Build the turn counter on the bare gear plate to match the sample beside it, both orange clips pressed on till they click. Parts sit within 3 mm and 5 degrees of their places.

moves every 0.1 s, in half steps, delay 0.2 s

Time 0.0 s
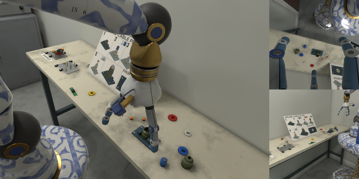C536 R509581335500600500451500587142t500418647i571541647m429541647e431503317

hold
R508504498t500506500i495497500m505497500
R518510495t500512500i490494500m510494500
R539522488t500511500i490494500m510494500
R561536479t500509499i491495499m509495499
R579548474t500506500i491495500m509495500
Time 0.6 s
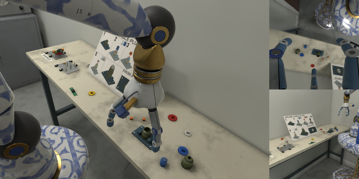C536 R511582334500600500451500587130t500427647i563536647m437536647e432503318

R587552472t500505500i490495500m510495500
R591554470t500506500i490494500m510494500
R591554470t500507500i490494500m510494500
R591554470t500508500i490494500m510494500
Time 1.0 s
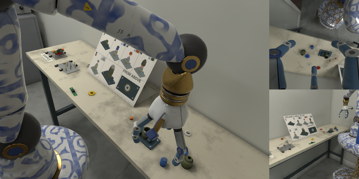C536 R528592329499600500451499587107t500436647i552530647m448530647e448503326

R591554470t500508500i490494500m510494500
R591554470t500508500i490494500m510494500
R593554470500500498500t500508500i490494500m510494500
R591554472t500508500i489494500m511494500
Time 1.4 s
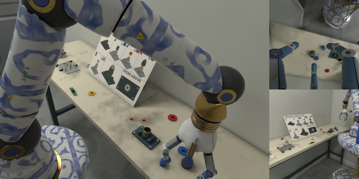C536 R547604323499600500450500587081t500446647i540523647m460523647e469510333

R591554470t500511500i489494500m511494500
R589554472t500512500i489494500m511494500
R585550474t500512500i489494500m511494500
R569540479t500512500i489494500m511493500
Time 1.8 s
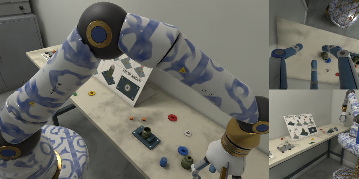C536 R566615316499600500450500587054t500457647i527516647m473516647e489523333

R549528484t500513500i495497500m505497500
R524514493t500513500i495497500m505497500
R510504496t500512500
Rt500510495i485491492m516491492
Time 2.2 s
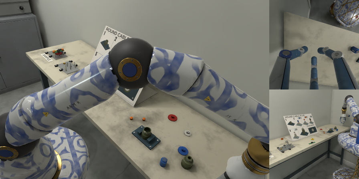C536 R579623313499600500450500587028t500473647i517510647m483510647e502536330

Rt500502499i499499499m501500499
Rt500501501
Rm493504503 B502504506
B508513520
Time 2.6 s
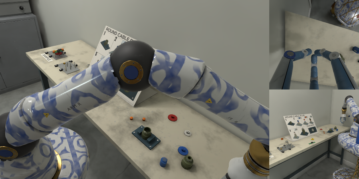C536 R579623312500600500450500587010t500483645i510506644m491506644e503537329

B515526538
B521537554
B524543562
B523542562
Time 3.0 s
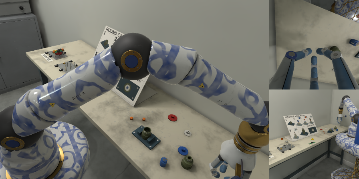C536 R579623332500600500444500583017t500484647i514508646m486508646e502537339

B520537555
B515527540
B509515521
hold
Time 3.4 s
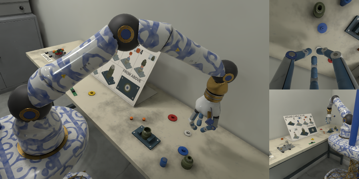C536 R573623378500600500431500572017t500484647i514508646m486508646e496537372

hold
hold
hold
hold
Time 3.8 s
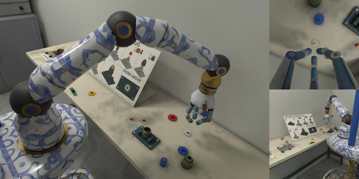C536 R572623383500600500429500571017t500484647i514508646m486508646e494537379

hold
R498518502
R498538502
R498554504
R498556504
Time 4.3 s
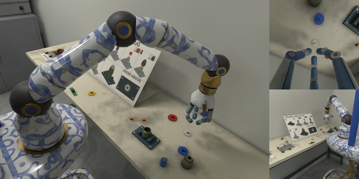C536 R572624383500600500429500571017t500484647i514508646m486508646e494537379

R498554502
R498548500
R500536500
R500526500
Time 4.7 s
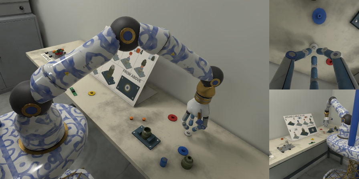C536 R571635384500600500429500571017t500484647i514508646m486508646e497541380

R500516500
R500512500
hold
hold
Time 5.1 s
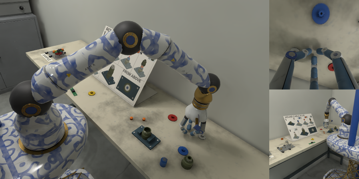C536 R571642384500600500429500571017t500484647i514508646m486508646e498543381

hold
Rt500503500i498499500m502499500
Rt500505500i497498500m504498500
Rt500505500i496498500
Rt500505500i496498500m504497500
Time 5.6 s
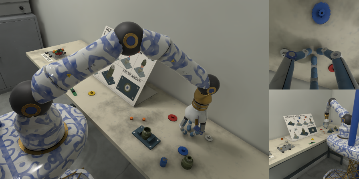C536 R571642384500600500429500571016t500484647i514508646m486508646e498544381

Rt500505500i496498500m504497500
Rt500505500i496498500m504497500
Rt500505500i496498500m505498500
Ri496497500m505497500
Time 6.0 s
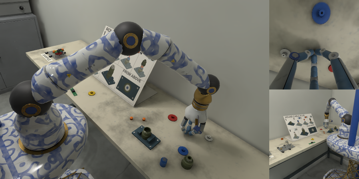C536 R571642384500600500429500571005t500491647i509505646m490505647e498544381

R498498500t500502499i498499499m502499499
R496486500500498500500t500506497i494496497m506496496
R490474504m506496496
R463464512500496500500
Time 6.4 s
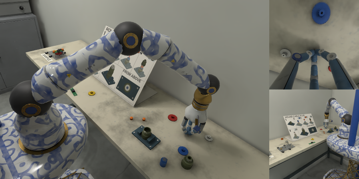C536 R571642384500600500429500571000t500493648i507505648m493504648e498544381

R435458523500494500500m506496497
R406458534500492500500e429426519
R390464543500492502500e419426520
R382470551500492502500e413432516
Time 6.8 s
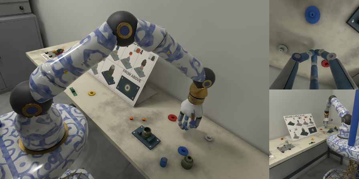C536 R562634387501600500427500568000t500494647i507504647m493504647e488531382

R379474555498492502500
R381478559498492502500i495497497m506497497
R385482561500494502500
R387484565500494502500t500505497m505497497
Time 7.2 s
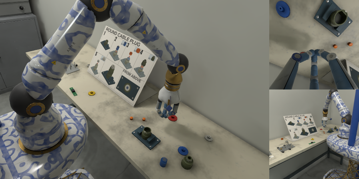C536 R540629396501600500424501565000t500494647i507504647m493504647e474520384

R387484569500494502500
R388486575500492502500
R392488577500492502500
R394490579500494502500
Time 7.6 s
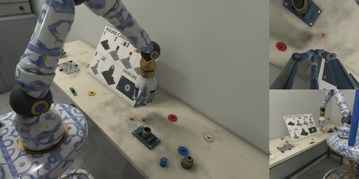C536 R517626409501600500421501561000t500494647i507505647m493505647e458512384

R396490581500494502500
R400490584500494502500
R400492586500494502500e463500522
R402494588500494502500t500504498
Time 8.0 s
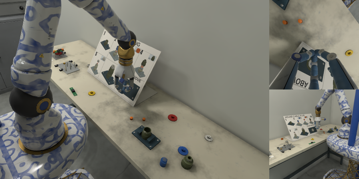C536 R494623426501600500418501557000t500494647i507505647m493505647e447509383

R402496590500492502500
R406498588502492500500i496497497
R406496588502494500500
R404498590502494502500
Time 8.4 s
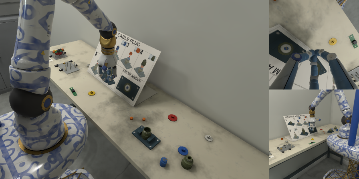C536 R471622446500600499415501552000t500494647i507505647m493504647e439510391

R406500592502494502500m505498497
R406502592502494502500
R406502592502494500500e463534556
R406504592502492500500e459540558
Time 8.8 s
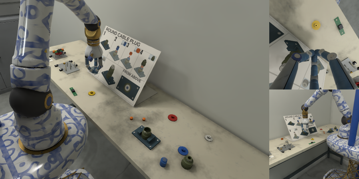C536 R453622463500600500413500549000t500494647i507505647m493505647e435513398

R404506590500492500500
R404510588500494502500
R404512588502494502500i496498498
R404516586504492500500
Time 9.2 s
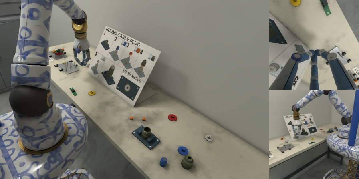C536 R433623481501600499410501544000t500494647i507505647m493505647e427522410

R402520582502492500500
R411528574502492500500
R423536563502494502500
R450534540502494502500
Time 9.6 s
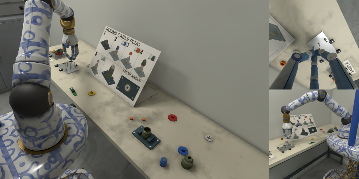C536 R412626499501600499408501540000t500494647i507505647m493505647e419536423

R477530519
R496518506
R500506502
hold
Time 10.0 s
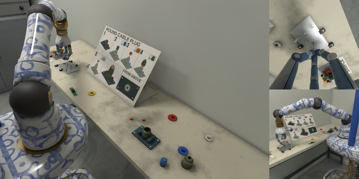C536 R400633508500600499407501536000t500494647i507505647m493505647e414550430

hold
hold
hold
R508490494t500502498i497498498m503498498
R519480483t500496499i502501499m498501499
